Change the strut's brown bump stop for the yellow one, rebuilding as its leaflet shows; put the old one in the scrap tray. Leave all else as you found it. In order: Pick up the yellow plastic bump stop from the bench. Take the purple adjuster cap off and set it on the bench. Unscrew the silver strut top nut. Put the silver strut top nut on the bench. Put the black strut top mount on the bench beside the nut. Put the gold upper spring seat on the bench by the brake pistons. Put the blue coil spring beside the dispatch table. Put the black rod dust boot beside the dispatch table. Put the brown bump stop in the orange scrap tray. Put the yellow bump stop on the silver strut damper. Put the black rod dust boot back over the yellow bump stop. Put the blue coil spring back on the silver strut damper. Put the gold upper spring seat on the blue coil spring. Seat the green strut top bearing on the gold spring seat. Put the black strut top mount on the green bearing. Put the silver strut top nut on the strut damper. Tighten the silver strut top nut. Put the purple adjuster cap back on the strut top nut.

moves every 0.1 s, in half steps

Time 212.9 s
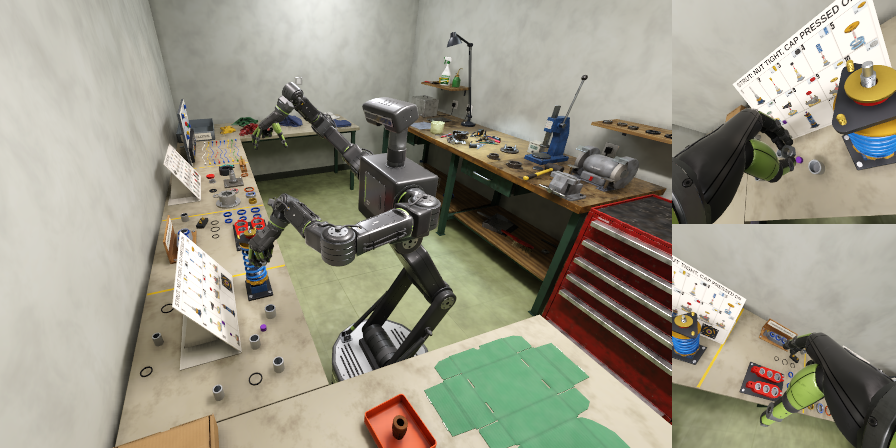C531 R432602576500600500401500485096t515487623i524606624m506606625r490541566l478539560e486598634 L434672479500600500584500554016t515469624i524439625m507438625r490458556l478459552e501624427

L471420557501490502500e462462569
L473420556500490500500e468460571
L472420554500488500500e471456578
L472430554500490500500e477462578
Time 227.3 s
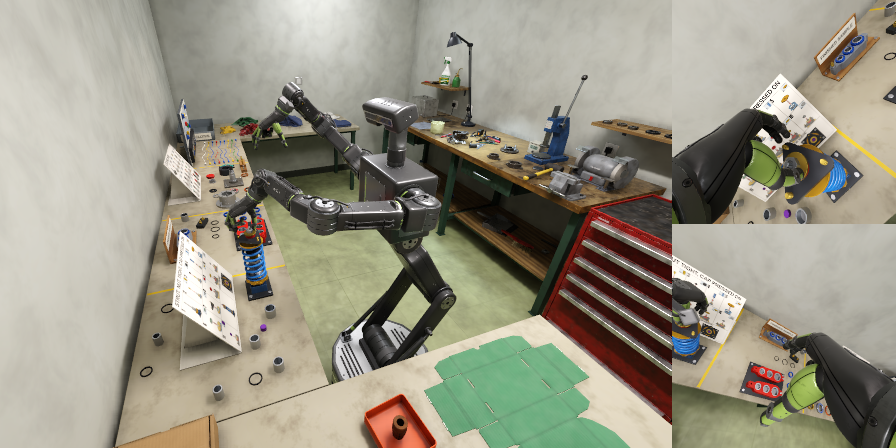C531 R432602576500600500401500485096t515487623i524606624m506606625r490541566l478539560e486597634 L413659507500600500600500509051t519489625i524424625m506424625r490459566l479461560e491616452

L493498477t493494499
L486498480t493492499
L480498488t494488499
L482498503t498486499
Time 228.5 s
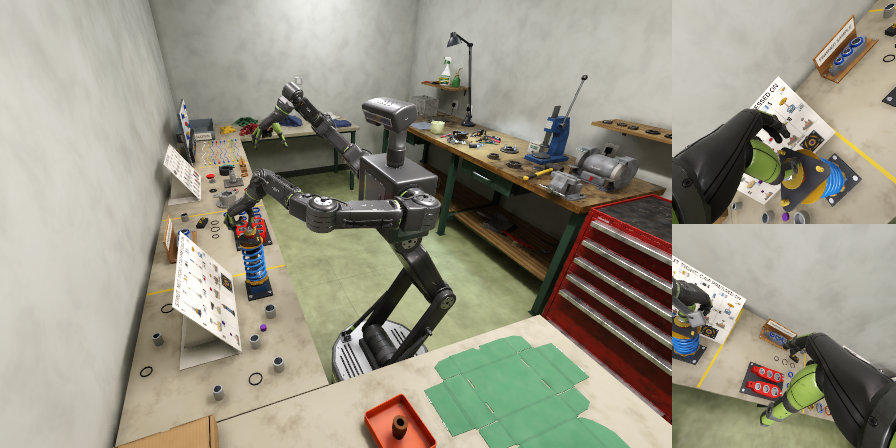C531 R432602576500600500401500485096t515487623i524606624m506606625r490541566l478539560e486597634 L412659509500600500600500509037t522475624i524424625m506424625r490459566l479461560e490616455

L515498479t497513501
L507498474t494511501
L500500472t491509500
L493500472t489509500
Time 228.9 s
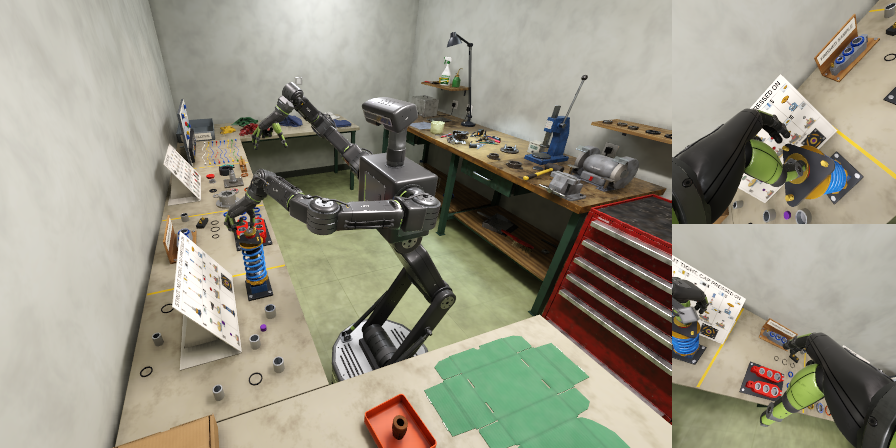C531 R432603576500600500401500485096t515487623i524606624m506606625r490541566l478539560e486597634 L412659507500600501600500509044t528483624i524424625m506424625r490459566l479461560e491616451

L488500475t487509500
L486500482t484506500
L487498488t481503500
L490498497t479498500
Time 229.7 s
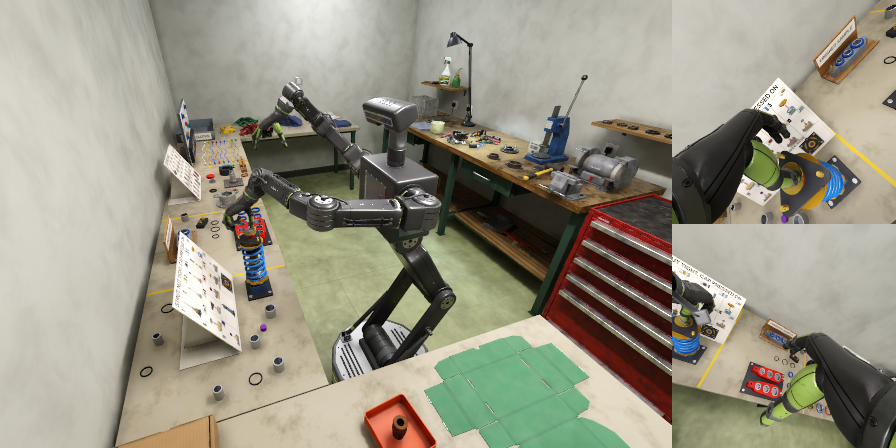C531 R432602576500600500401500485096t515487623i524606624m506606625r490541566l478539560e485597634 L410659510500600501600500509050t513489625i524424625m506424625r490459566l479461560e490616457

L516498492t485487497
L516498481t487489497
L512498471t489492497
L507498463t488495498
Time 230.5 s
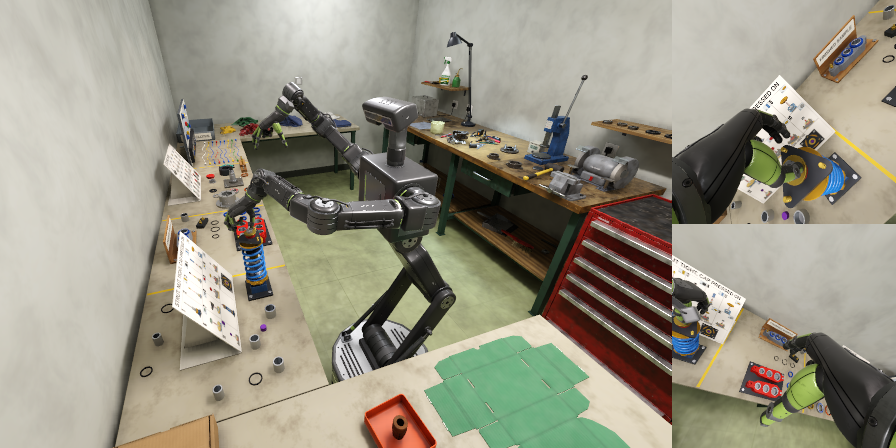C531 R433602576500600500401500485096t515487623i524606624m506606625r490541566l478539560e485597634 L412659508500600501600500509045t523483624i524424625m506424625r490459566l479461560e490617452

L480500471t475498497
L481500479t474495497
L486500486t473491496e495494521
L493500492t474487496
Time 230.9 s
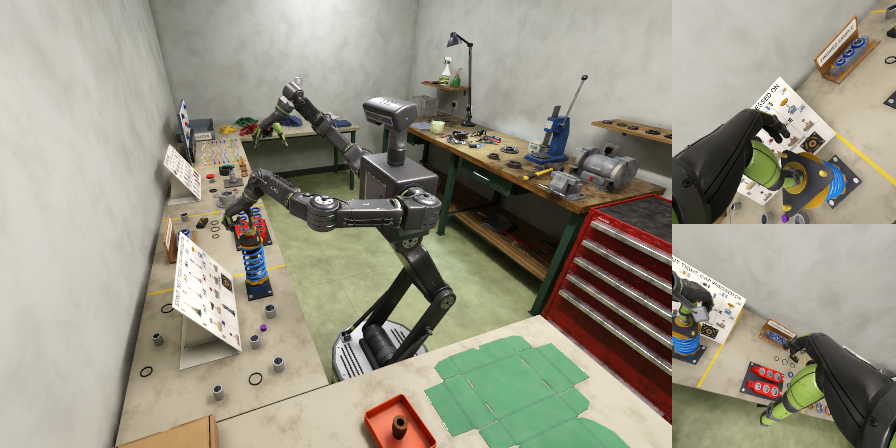C531 R433602576500600500401500485096t515487623i524606624m506606625r490541566l478539560e485597634 L410659509500600501600499510052t517491625i524424625m506424625r490459566l479461560e490616455

L499500496t475484495
L504500494t479483495
L508498488t483483495
L512498480t486484496
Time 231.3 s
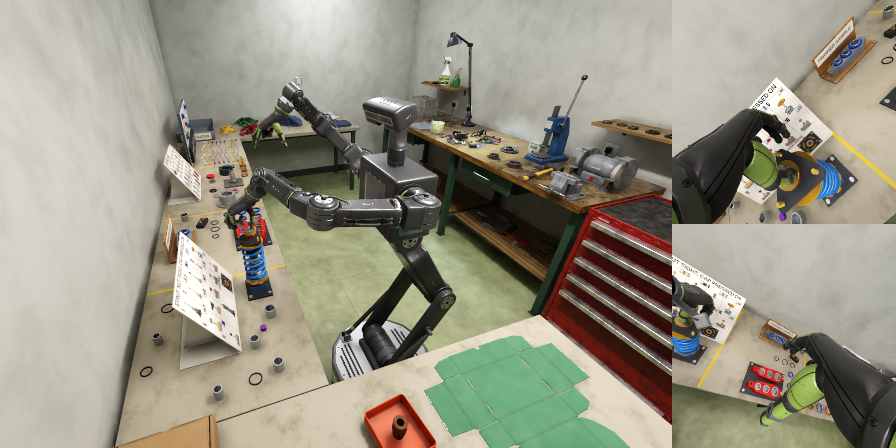C531 R432603576500600500401500485096t515487623i524606624m506606625r490541566l478539560e485597634 L412659511500600501600500509044t509483624i524424625m506424625r490459566l479461560e490616456

L513498473t488486496
L508496465t489489497
L503498458t488493497
L495498455t487496498
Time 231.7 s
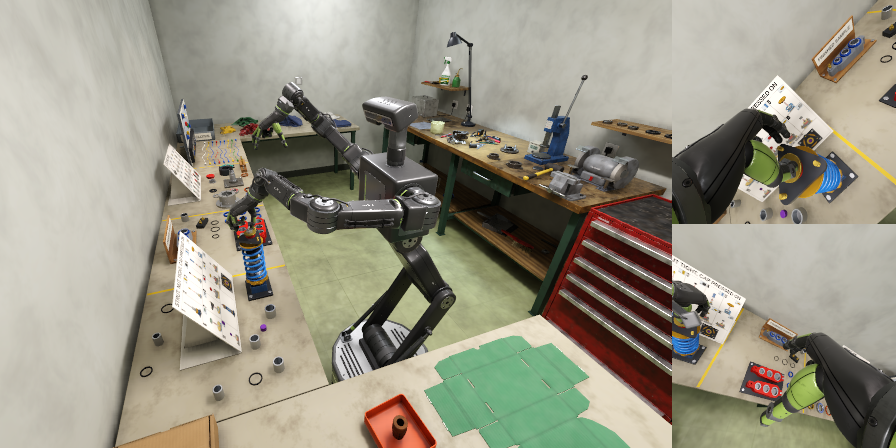C531 R432603576500600500401500485096t515487623i524606624m506606625r490541566l478539560e485597634 L414659509500600501600500509038t517477624i524424625m506424625r490459566l479461560e490616452

L489498455t484497498
L484498459t482497498
L480500465t479496497
L478500472t477494497
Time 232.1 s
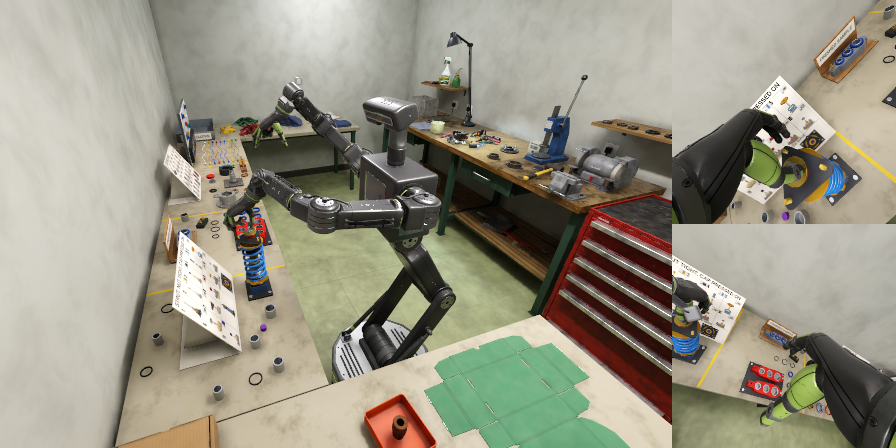C531 R433602576500600500401500485096t515487623i524606624m506606625r490541566l478539560e485597634 L411659508500600501600500509048t522487625i524424625m506424625r490459566l479461560e490616452

L479502480
L485502489t476488496
L491500495t477484496
L499500496t479482495
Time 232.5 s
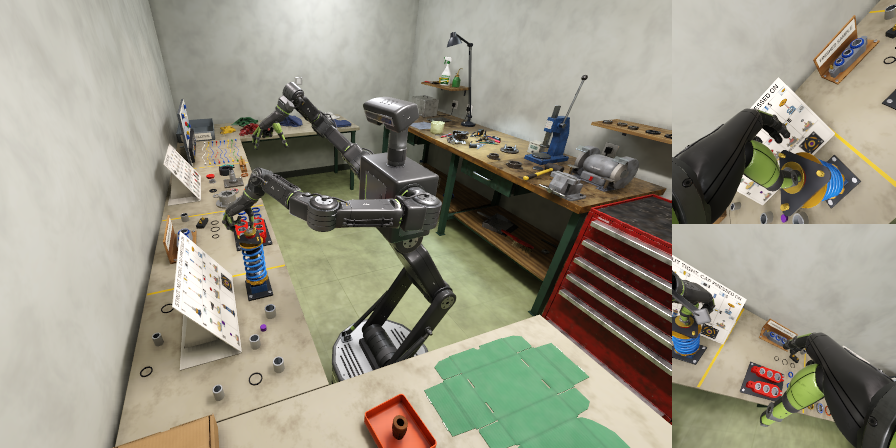C531 R433602576500600500401500485096t515487623i524606624m506606625r490541566l478539560e485597634 L410659510500600501600499510051t514490625i524424625m506424625r490459566l479461560e490616456

L504500494t483481495
L508500488t486481496
L512498480t489483496
L510498470t490485497e503492481
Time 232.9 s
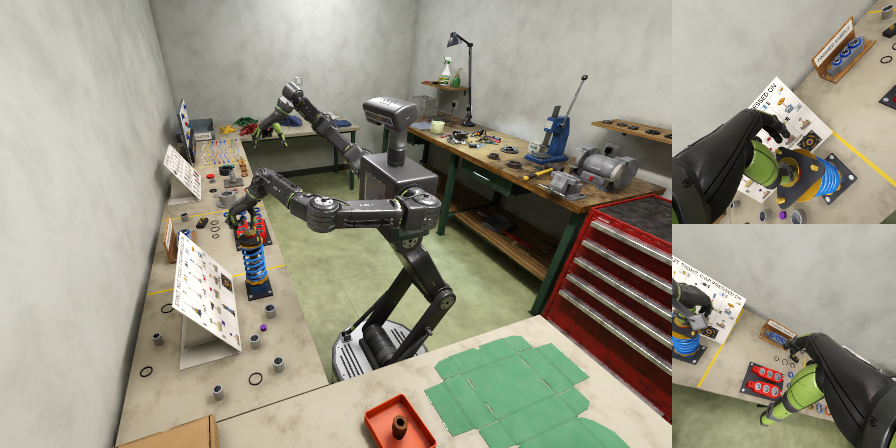C531 R432603576500600500401500485096t515487623i524606624m506606625r490541566l478539560e485597634 L413659511500600501600500509041t511479624i524424625m506424625r490459566l479461560e490616455

L508498465t491488497
L511498468t489491497
L518498474t487494497
L521498477t486498498
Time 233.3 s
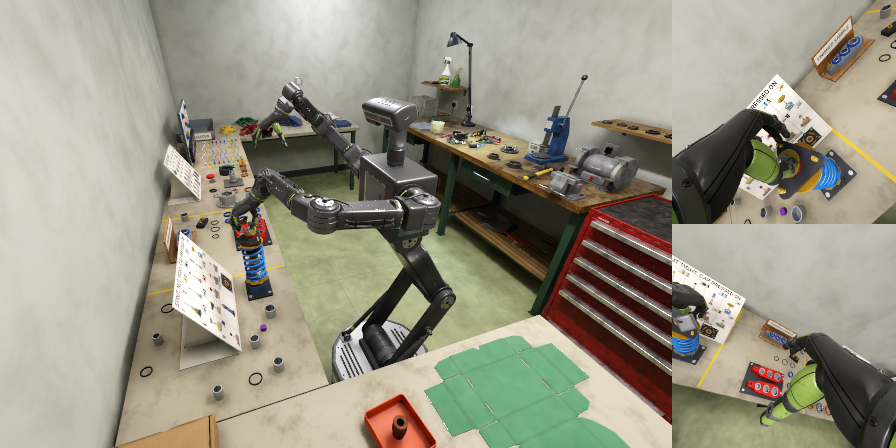C531 R432603576500600500401500485096t515487623i524606624m506606625r490541566l478539560e485597634 L416659510500600501600500509031t517470622i524424625m506424625r490459566l479461560e491615451

L522496479t485503499
L516496481t485507500
Lt491506500
Lt505508502
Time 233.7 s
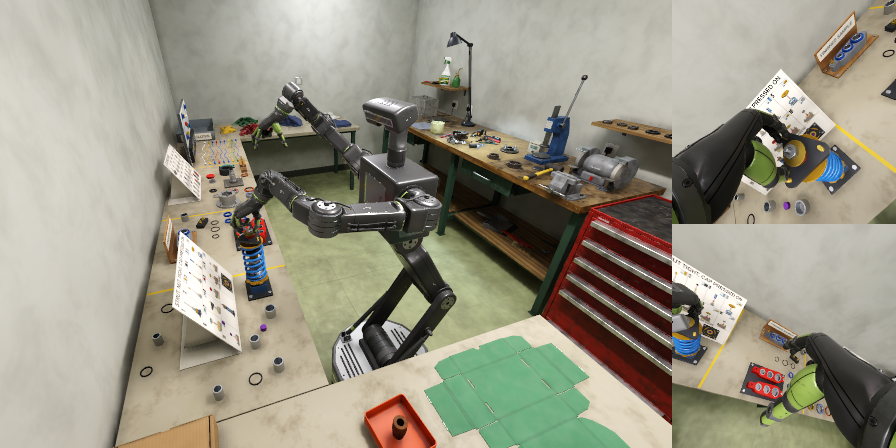C531 R432602574500600500401500484096t515487623i524606624m506606625r490541566l478539560e485597634 L418659506500600500600500509038t502477623i524424625m506424625r490459566l479461560e492615448

Lt511506502
Lt511504501
hold
L503496497t503501500
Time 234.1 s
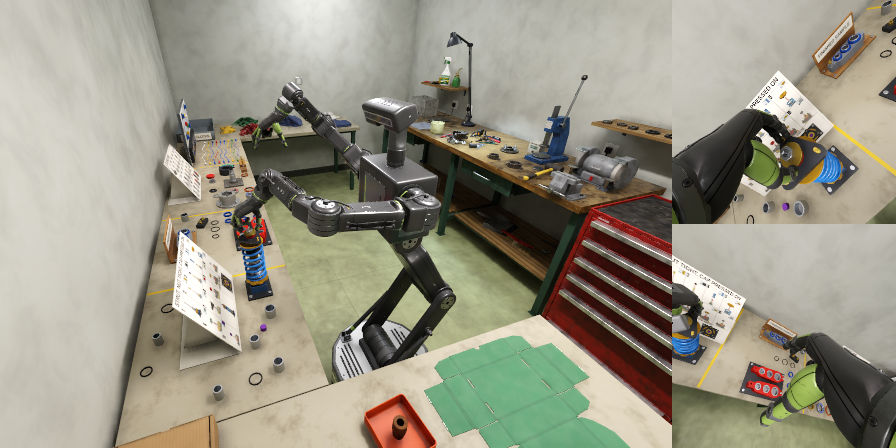C531 R432603576500600500401500485096t515487623i524606624m506606625r490541566l478539560e486598634 L418659508500600500600500509043t514482624i524424625m506424625r490459566l479461560e491615449

L503496497
hold
hold
L503498501
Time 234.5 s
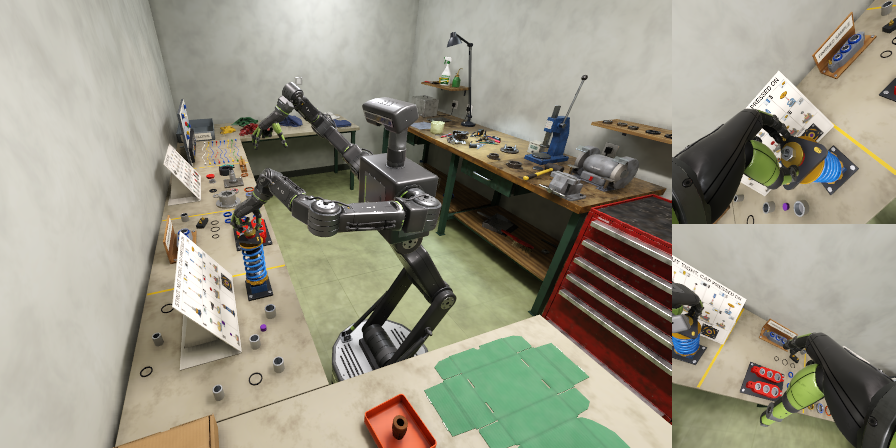C531 R432602575500600500401500485096t515487623i524606624m506606625r490541566l478539560e486597634 L418659507500600500600500509044t515483624i524424625m506424625r490459566l479461560e491615449

hold
L504498499500492500500t500495500i500505500m500504500
L503498497501478502500
L503496497501476502500m500504500
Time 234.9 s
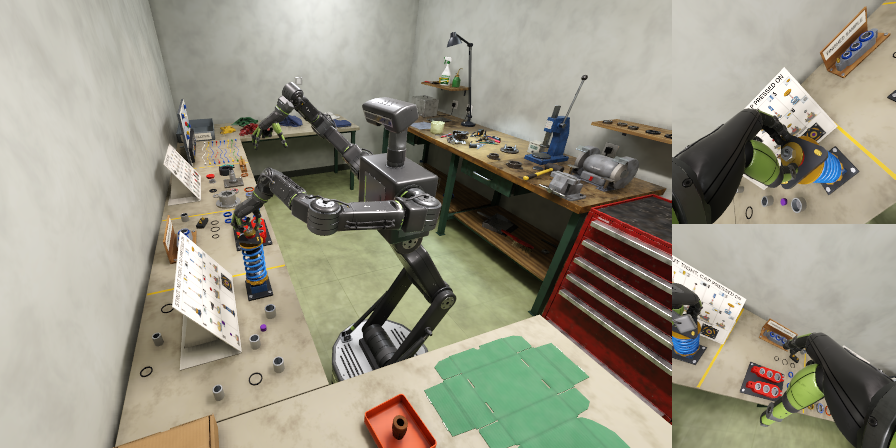C531 R432602576500600500401500485096t515487623i524606624m506606625r490541566l478539560e486597634 L418659507500600500598500519036t515479624i524428625m506427625r490459566l479461560e491615450

Lt500499500i499500500m500500501
L502498499500496500500t501493499i499503500m500502500r500500499l500499499
Lt500498500i500501500m500501500r500501500
L504498499t501492499i500505500m500505499r500500499l500500498
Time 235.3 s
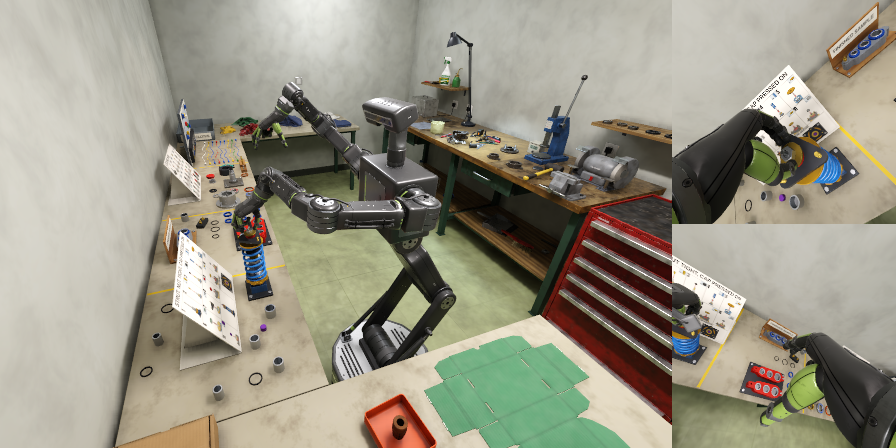C531 R432602576500600500401500485096t515487623i524606624m506606625r490541566l478539560e486597634 L418659507500600500597500522030t515475624i524430625m506429625r490460565l478460559e491615452

Lt500498500i500504500m500504500r500500501l501500501
Lt500498500i500504500m500504500
Lt499503501i500504500m500504501
Li500504500m500504500
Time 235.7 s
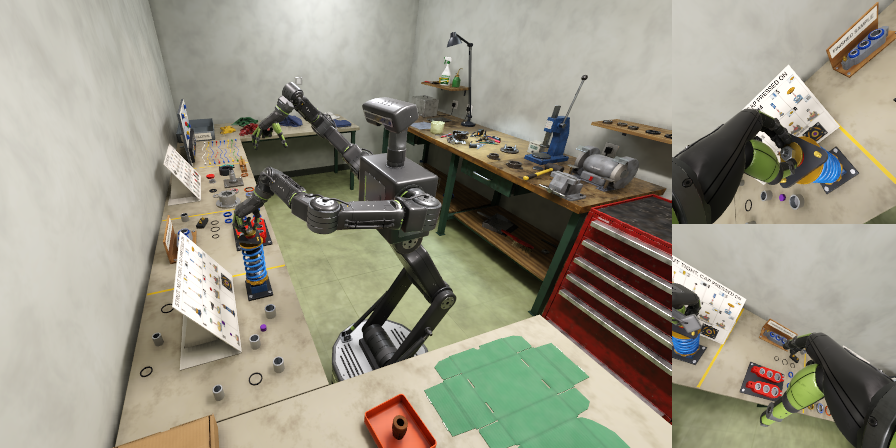C531 R432602576500600500401500485096t515487623i524606624m506606625r490541566l478539560e486597634 L418659507500600500597500522024t515474624i524435625m506434625r490460566l479461560e491615452

Li500504500m500505500
Li500505500m500505500
Lt500501500i500505500m500505500
Li500505500m500499500
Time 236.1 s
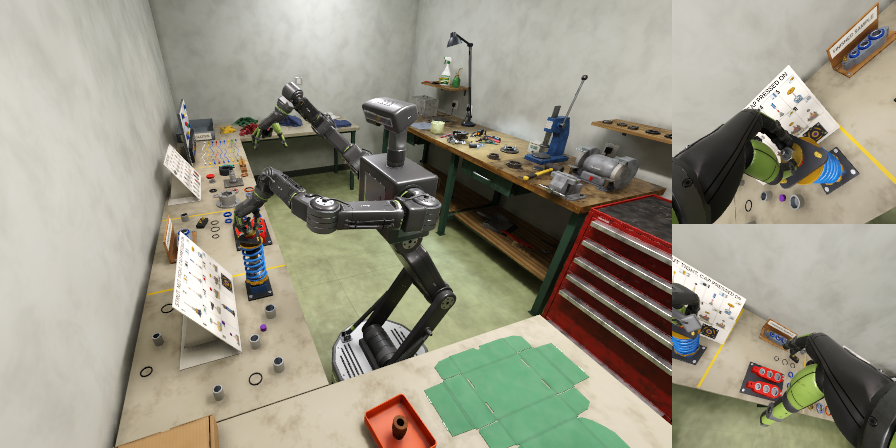C531 R432603576500600500401500485096t515487623i524606624m506606625r490541566l478539560e486597634 L418659507500600500597500522021t515475625i524440626m506438626r490460566l479461560e491615452

Lt500495499i500501499m500502499
Lt501485497i499505498m500507497r500500498l500500498
Lt502474492i498510496m499513495r500500497l500500497
Lt503473490i498513495m499515493
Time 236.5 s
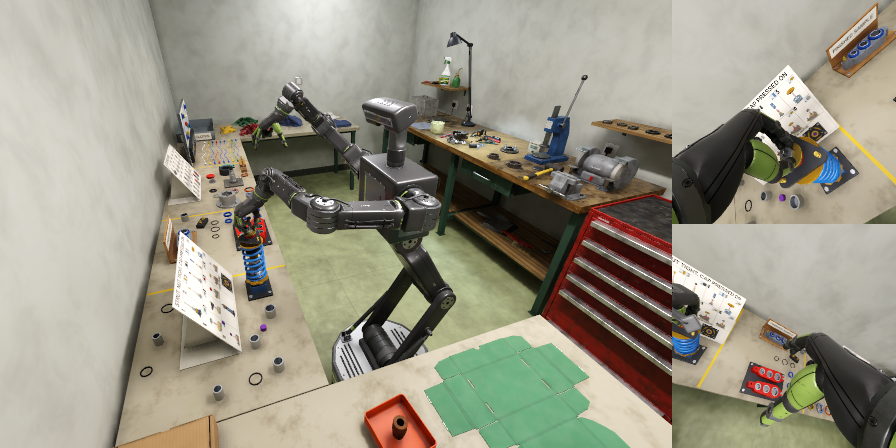C531 R432602576500600500401500485096t515487623i524606624m506606625r490541566l478539560e486597634 L418659508500600500598500522014t515470624i524443625m506438626r490460564l479461558e491615452

L503498497500504500500t503478492i498510496m499514494r500500497l501500497
L503498497500508500500t503475491i498510496m500516493r500500497
L503498497500514500500t504472489i497511496m500517492l501500498
L503498497500520500500t504471487i497512495m499518491r500500497l500500498
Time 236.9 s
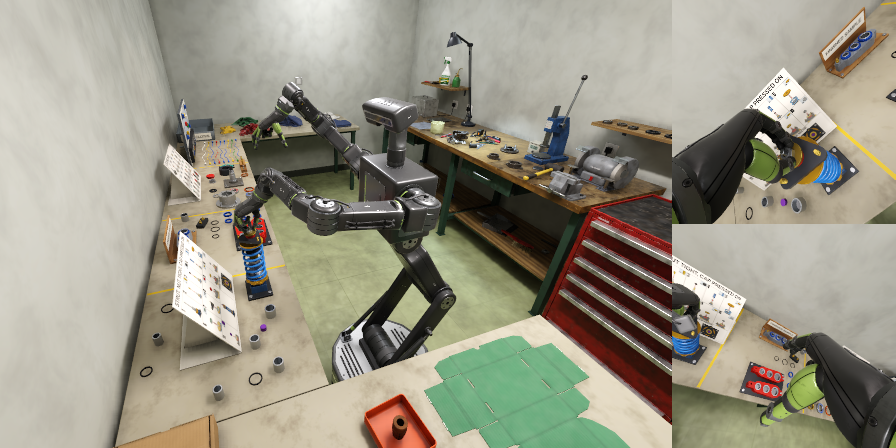C531 R432602576500600500401500485096t515487623i524606624m506606625r490541566l478539560e486597634 L418659508500600500599500514013t516469624i523444624m507439625r490460561l479460555e491615450

L503498497500526500500l500500498
L503498497500532500500t502471488m498517492r500499497l500500498
L501498497500536500500m500516492l500499498e504502483
L501498497500538500500
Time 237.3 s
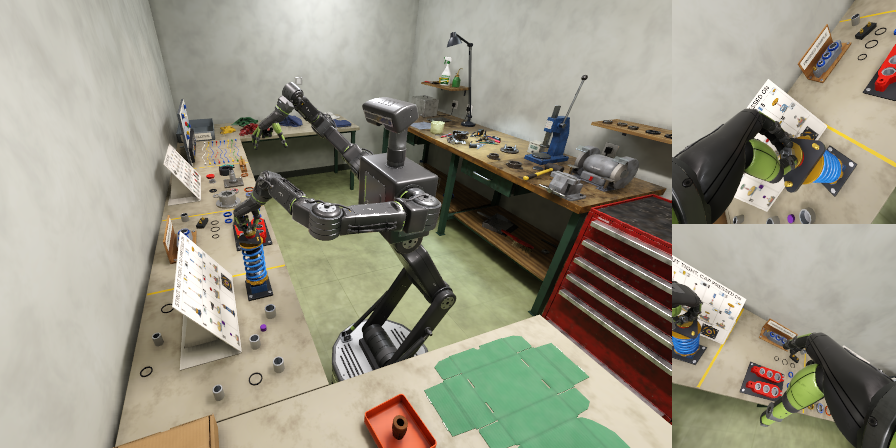C531 R432602576500600500401500485096t515487623i524606624m506606625r490541566l478539560e486597634 L418659508500600500599500489012t519469624i523443625m505441625r491459558l479460552e492616446

L504498499500538500500t499472488r499499498
L504498499500538500500t496472488m500514493l500499499
L502498499502538499500
L504498500502538499500
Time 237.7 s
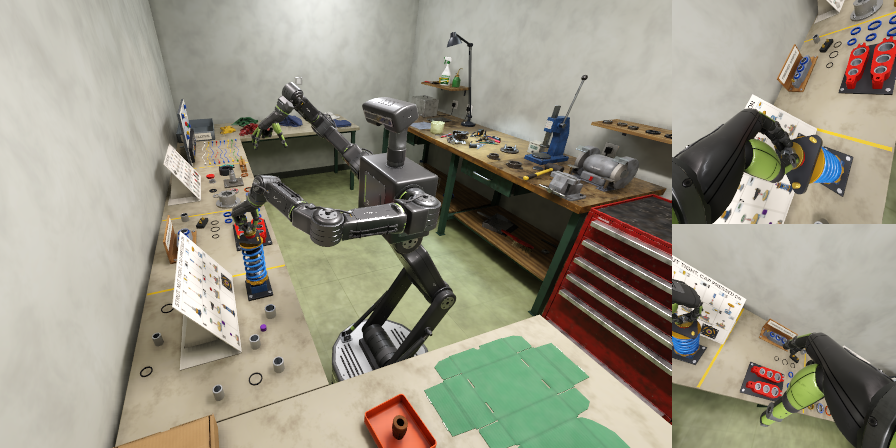C531 R432603576500600500401500485096t515487623i524606624m506606625r490541566l478539560e486597634 L418659507500600500592500461011t522468623i522443625m506442624r490458556l478459551e493619443

L504498500500538500500t492472488m499513494r500498499
L504498500500540500500
L504498500500538500500t490472488
L504498499500538500500
